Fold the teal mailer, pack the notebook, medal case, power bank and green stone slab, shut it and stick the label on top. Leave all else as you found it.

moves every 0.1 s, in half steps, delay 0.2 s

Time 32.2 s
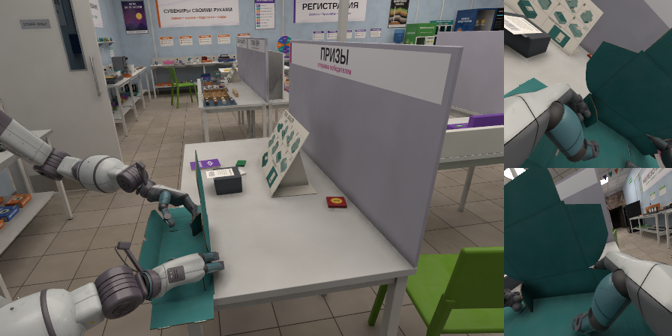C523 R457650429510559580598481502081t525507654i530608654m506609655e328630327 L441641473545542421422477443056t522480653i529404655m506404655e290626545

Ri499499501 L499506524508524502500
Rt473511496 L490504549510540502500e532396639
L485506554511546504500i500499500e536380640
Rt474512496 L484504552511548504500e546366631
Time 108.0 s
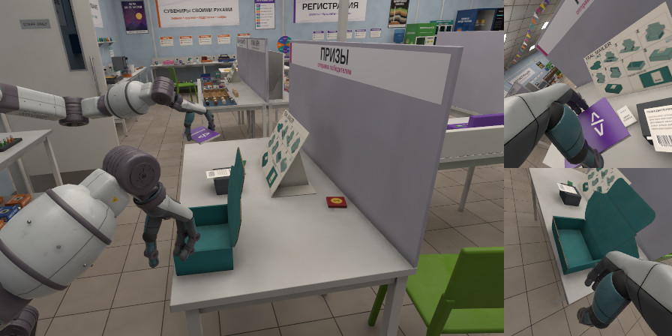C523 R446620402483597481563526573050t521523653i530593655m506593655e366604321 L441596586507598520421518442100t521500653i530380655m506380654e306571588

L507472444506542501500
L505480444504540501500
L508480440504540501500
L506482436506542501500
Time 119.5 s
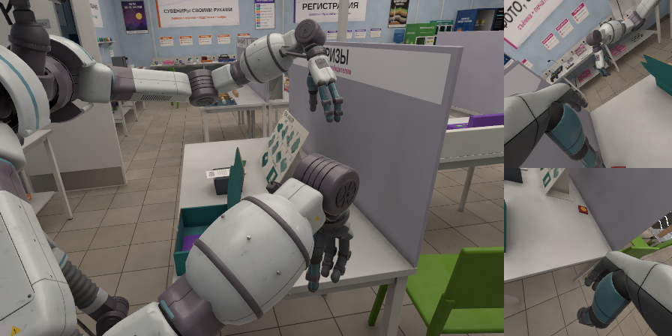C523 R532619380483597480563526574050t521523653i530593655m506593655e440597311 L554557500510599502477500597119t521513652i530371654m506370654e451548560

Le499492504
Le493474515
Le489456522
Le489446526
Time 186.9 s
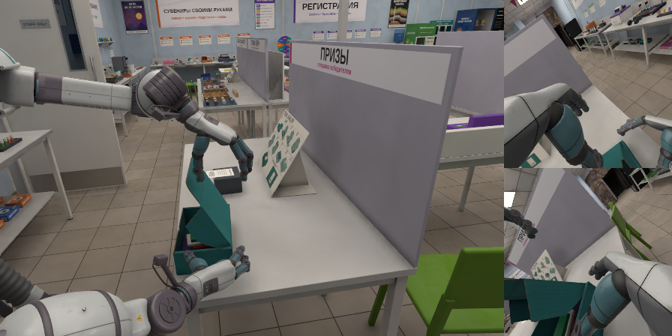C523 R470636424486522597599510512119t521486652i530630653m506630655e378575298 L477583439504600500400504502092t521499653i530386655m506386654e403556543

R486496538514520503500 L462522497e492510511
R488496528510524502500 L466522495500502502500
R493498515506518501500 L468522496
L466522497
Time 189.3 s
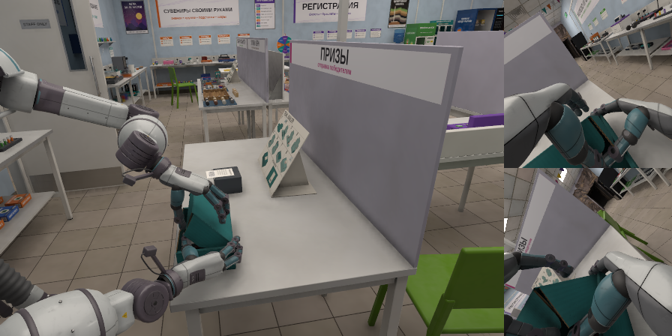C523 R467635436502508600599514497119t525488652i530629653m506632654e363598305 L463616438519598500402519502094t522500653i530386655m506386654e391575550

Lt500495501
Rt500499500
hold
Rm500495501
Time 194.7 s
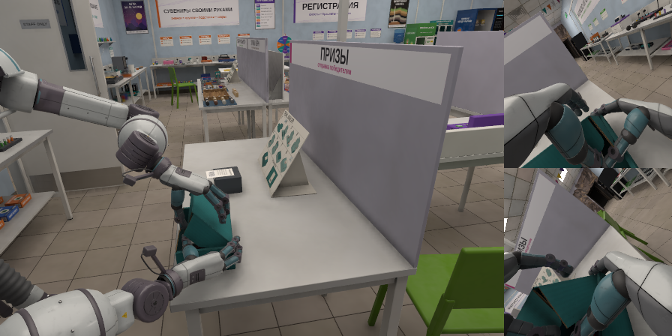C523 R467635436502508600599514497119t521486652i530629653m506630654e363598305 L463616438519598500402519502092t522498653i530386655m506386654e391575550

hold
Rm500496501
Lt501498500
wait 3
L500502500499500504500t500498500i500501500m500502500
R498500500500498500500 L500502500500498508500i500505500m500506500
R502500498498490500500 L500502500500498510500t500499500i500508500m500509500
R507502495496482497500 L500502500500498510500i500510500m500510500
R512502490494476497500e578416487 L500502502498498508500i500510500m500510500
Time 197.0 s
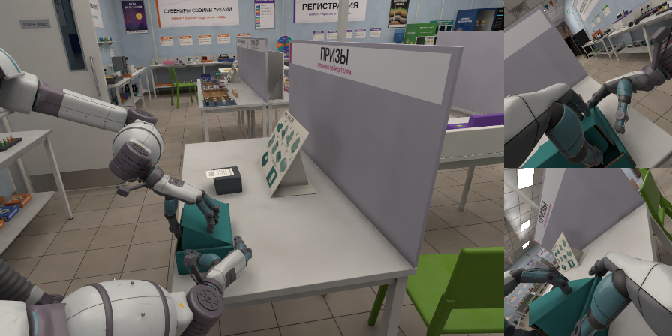C523 R470637429456519588590510543119t521486652i530630653m506630654e394570309 L456625438520598500402520499073t522494654i530402655m506400655e388581550

hold
hold
hold
hold
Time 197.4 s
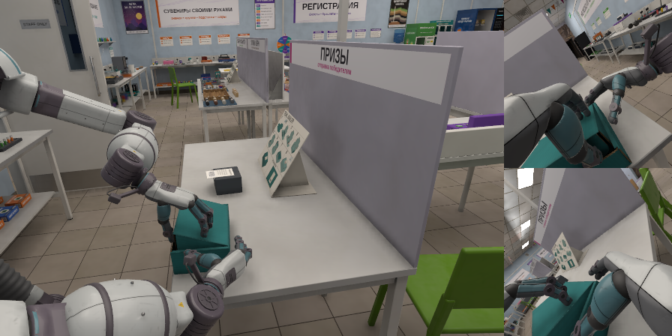C523 R470637429456519588590510543119t521486652i530630653m506630654e394570309 L453626438521598500402521499073t521493654i530401655m506399654e387582550

hold
R500498500
R500496502
hold
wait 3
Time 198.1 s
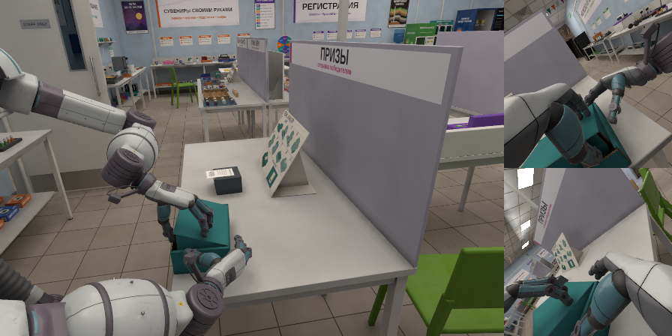C523 R470636429456519588590510543119t521486652i530630653m506630654e394570309 L453626438521598500402521499073t521493654i530401655m506399654e387582550

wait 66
L480506500501504506500
L459508502500506508500
L453512501499508516500t500495500m500505500
R498500500 L461518501499504524500t500494500i500505499e501496506
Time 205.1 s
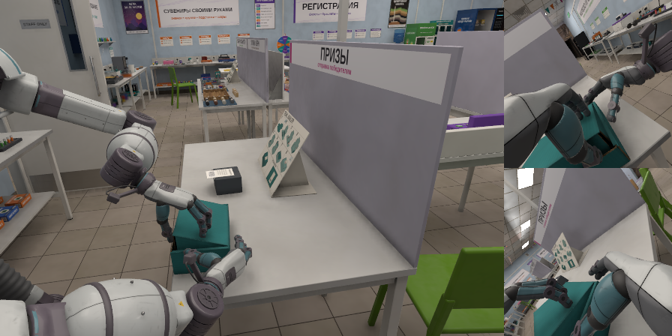C523 R470636429456519588590510543119t521486652i530630653m506630654e394570309 L449627438519598500402519501069t522490654i530402655m506400654e386583552

L476522499500502522500t500493500
L488520498501500515500t500493500i500504500m500502500
Lt499498499i500496500m500498500
L500502500500500498500t499500500i501495501
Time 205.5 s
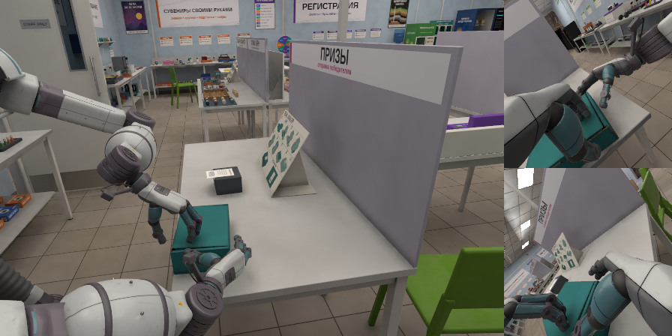C523 R469636429456519588590510543119t521486652i530630653m506630654e394570308 L444630438507600499400507503059t522483654i529406654m506403654e386583552

Li501494501
hold
L502500500500500502500i500497500
hold
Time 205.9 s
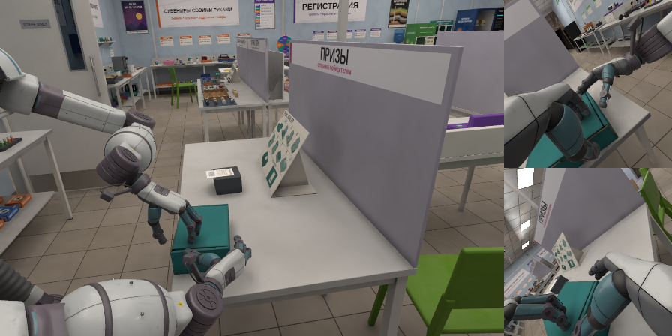C523 R469636429456519588590510543119t521486652i530630653m506630654e394570308 L443630438508600500400508503062t521483654i530401655m506401654e386583552

hold
hold
Li500502500
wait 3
Li500501500
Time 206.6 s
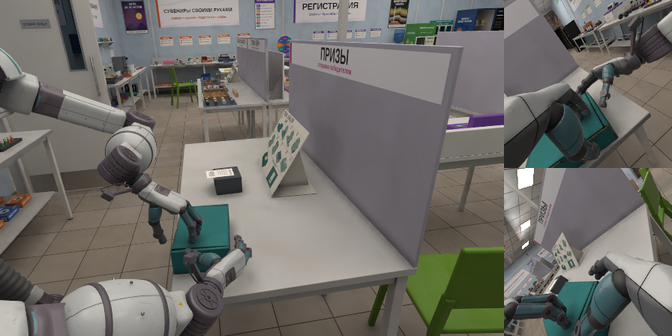C523 R470636429456519588590510543119t521486652i530630653m506630654e394570308 L444630438508600499400508503061t521483654i530402654m506401654e386583552

hold
Li500502499
hold
hold
Li500499500
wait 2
L500508498500500502500
L498514498501500504500
R502500500
L498514498501502504500i500500501
Li500500501
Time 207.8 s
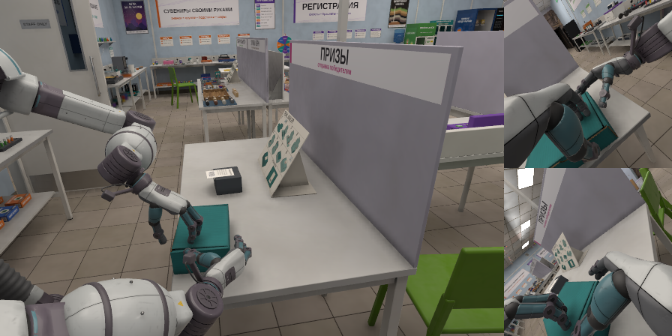C523 R469636429456519588590510543119t521486652i530630653m506630654e394570309 L444630438507600500400507503062t521483654i530401654m505401654e386583552

L498514500m501501501
hold
hold
Lm500501501
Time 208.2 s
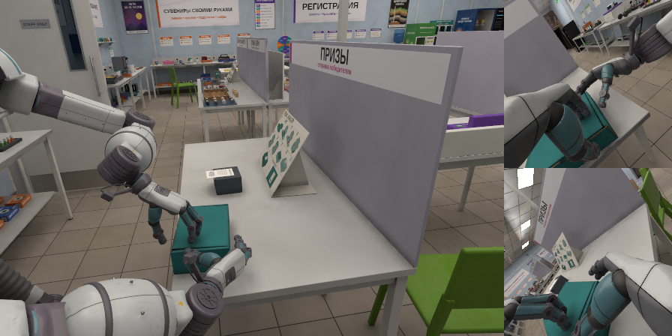C523 R469636429456519588590510543119t521486652i530630653m506630654e394570309 L443630438508600500400508503062t521483654i529401655m506401654e386583552

L498514498501500506500
hold
Li501500500
hold
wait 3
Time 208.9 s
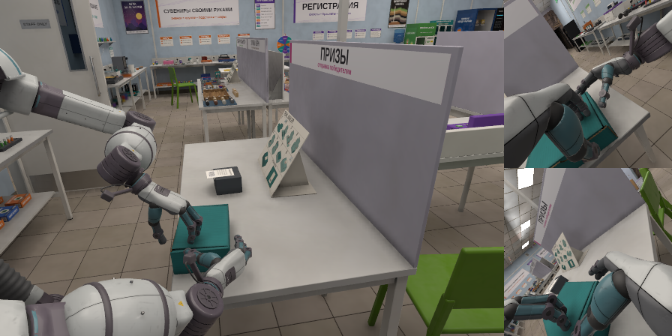C523 R470636429456519588590510543119t521486652i530630653m506630654e394570309 L443630438507600500400507503062t521483654i530401655m506401654e386583552

hold
hold
hold
hold
hold
Lm501502501
hold
hold
L498516500
hold
hold
hold
hold
hold
hold
Lm500501501
hold
hold
hold
hold
hold
hold
hold
hold
Li500499501
hold
Li500499500
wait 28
Li500498500
hold
hold
Li500499500
hold
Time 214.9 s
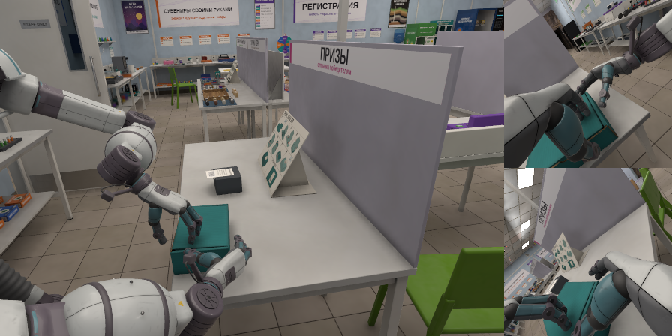C523 R470636429456519588590510543119t521486652i530630653m506630654e394570309 L444630438508600500400508503062t521483654i530400654m506401654e386583552

hold
Li500500499
Li500501500
hold
hold
hold
hold
hold
hold
Li500501500
hold
hold
hold
hold
hold
hold
Lm501500501
Li500502500
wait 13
Li499503501
hold
Lm500500501
Li500503500
hold
Li500503499
Li501502499
hold
Lm500499501
hold
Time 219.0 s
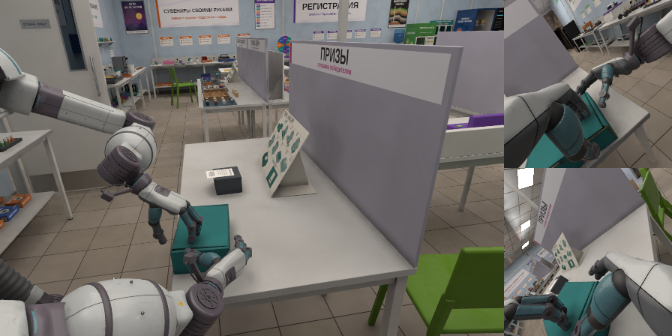C523 R470636429456519588590510543119t521486652i530630653m506630654e394570309 L444630437508600500400508503061t521483654i530402654m506401654e386583552

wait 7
Li500501500
hold
hold
hold
hold
Lm499500502
hold
L498518502
L498524502
L500528502i500499500
hold
L498526502
Li500498501m500499502
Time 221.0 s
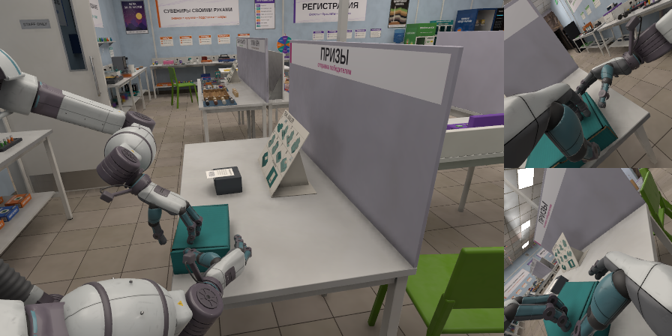C523 R469636429456519588590510543119t521486652i530630653m506630654e394570309 L444630437509600500400509503061t521483654i530403654m505402654e386583551

hold
Li500497501
Li500497500m501499501
Lm501499501
Li500497500
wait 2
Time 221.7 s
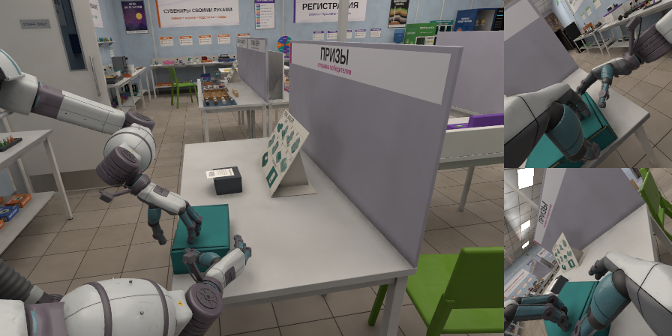C523 R469636429456519588590510543119t521486652i530630653m506630654e394570309 L443630437509600500400509503062t521483654i530402655m506401654e386583552

hold
Li500496501m501499502
hold
hold
Li500496500
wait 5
Li499497500
hold
hold
Li500499500
hold
hold
Li500500501m500499502
Li500501500
hold
hold
Li501501500
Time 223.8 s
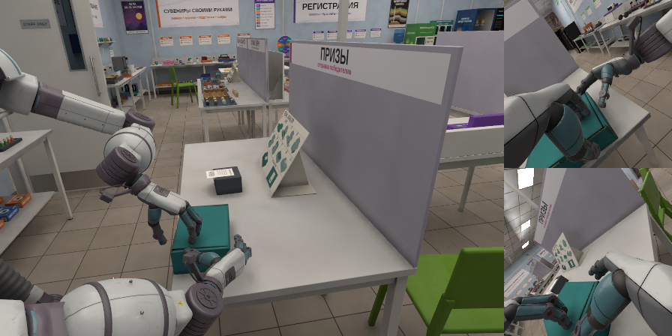C523 R469636429456519588590510543119t521486652i530630653m506630654e394570309 L444630438509600500400509503062t521483654i530400655m506402654e386583552

hold
Li501502501m500498503
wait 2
R509498467t500508501i500492501m500496500 L498508502t500497500i500503500m500503501
R515488436t500512501i500489501m500493500 L497488504t500493500i500507499m500505500e507486504
R515468415t500513501i500488501m500490500 L500454512t500490499e510468512
R507448424t500511500i500490500m500490500 L501422527499500504500t500496500i500506500m500506499e507456528
R498434438t500510500i500490500m500490500 L499422559496506497500t500497500i500505500m500506500e479452563
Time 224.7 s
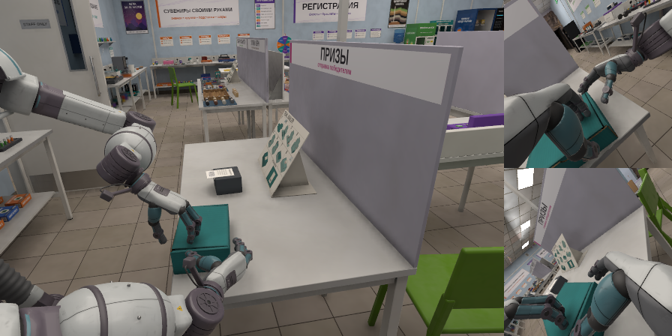C523 R471634421456519588590510543106t522496653i530620654m506625654e392566304 L443629438507600500400507503053t521479654i530405655m506405655e387581552

R492436456t500511500i500490500m500490500 L493448588494512491500t500501500i501500500m500501500e444460599
R494458476t500511500i500489500m500489500 L496476613492516486500t500495499i500502499m500501499e408466625
R500484492t500511500i500489500m500489500 L498498622491518482500t500499500i500502500m500502500e383470630
Rt500511500i500489500m500489500 L498512624489520482500t500499500i500501500m500501500e365470628
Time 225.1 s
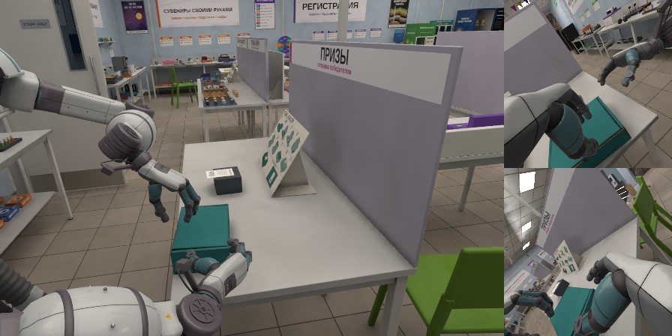C523 R471621410457519588590510542079t522509653i530606654m506611654e387558297 L443615450511599497401511508045t521475653i530409655m506410655e378572570

Rt500510500i500490500m500489500 L498512624490522480500t501494499i500504500m500503500e355462618
Rt500509500i500490500m500489500 L498510626490522480500t500499500i500501500m500501500e353456604
Rt500508500i500489500m500489500 L498512626490522480500t500498500i500502500m500501500e356450588
Rt500508500i500495500m500490500 L496514626487522481500t500502500i500499500m500499500e363450573
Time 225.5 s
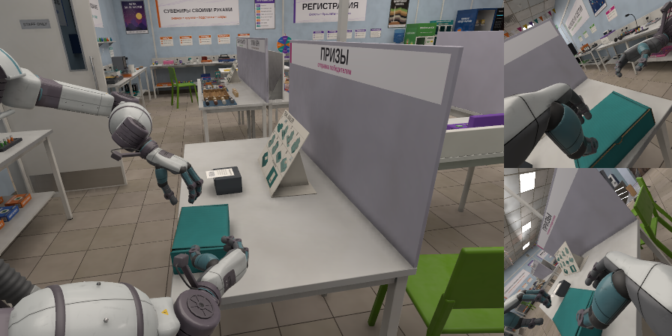C523 R471621409456519588590510543055t522521653i530594655m506599654e387558297 L443616472521597490405523519040t522472653i530412654m506411654e358567588

Rt500507500i500495500m500495500 L498514626488522479500t500502500e372448559
Rt500502500m500495500 L500514626488520479500e385452545
Rt500503500m500496500 L500514626490520480500e402452534
Ri500498500m500499500 L498514626489520482500
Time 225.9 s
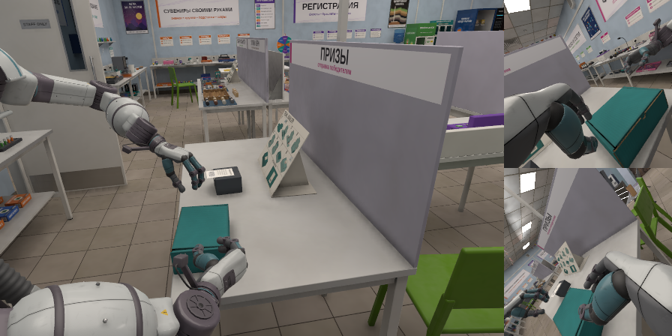C523 R471621409456519588590510543033t522532653i530584655m506586654e387558297 L443617499534591478414540533040t522472653i530412654m506412654e325555606

Rt499500500i501500500m500499500 L498514626489522482500
Rt500501500i500499500 L500514624487522481500
Ri500501500 L502512625488522479500
L500514622490520480500
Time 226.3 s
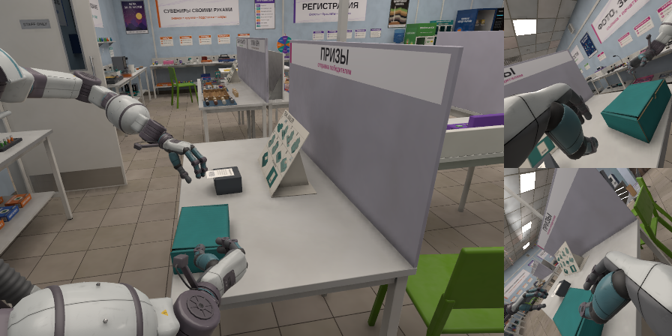C523 R471621409456519588590510543029t522533653i530582655m506584654e387558297 L443619521541585468424551540040t522472653i530412654m506411654e313548609

L500514622490520480500
L501514620489522482500
L500514622489522482500
L502514623489522482500
